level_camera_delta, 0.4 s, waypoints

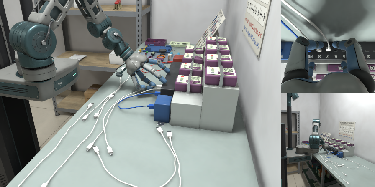R 59 423 978, 69 70 -17, 65 -50 57, 95, tips 0 -32 153, 31 0 157, 0 83 157, -87 0 158. Base. Camera 1276, 0 44 90, 100 1 0

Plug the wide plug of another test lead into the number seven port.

R501502502500500500501t500500500i499500499m500500500r500500500 B500500500
